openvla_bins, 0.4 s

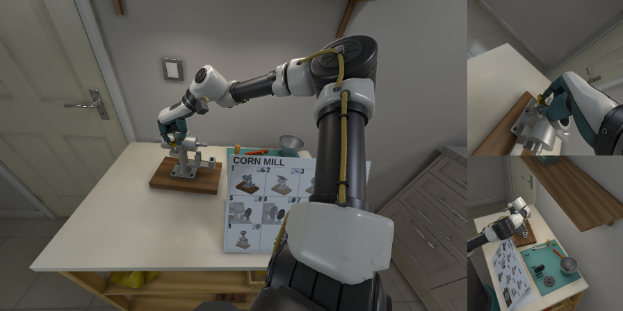R -200 -47 547, -18 76 63, -98 -5 -21, 6, tips 15 30 124, 16 57 126, 6 45 63, -10 43 56, -22 42 51. Base. Head -52 34. Camera 549, 8 -78 -62

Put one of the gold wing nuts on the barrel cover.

127 135 133 128 128 128 0 128 127 128 128 128 128 128 128 128 128 128 128 128 128 128 128 128 128 128 128
